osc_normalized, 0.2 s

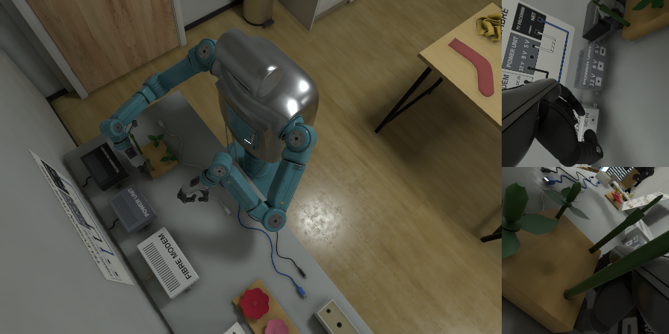R 546 -183 809, 1 0 -100, 8 100 0, 16, tips 16 25 106, 17 69 108, 6 44 74. L 495 129 951, 26 33 -91, -79 62 -1, 16, tips 17 -25 106, 17 -69 107, 6 -44 74. Base. Camera 631 483 2182, -29 -24 -93, -74 67 6

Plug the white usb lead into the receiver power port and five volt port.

[-0.058, 0.005, 0.000, 0.000, 0.000, 0.000, 0.66, 0.000, 0.000, 0.000, 0.000, 0.000, 0.000, 0.000, 0.000, 0.000, 0.000, 0.000, 0.000, 0.000, 0.000, 0.000, 0.66, 0.000, 0.000, 0.000, 0.000, 0.000, 0.000, 0.000, 0.000, 0.000, 0.000, 0.000, 0.000]
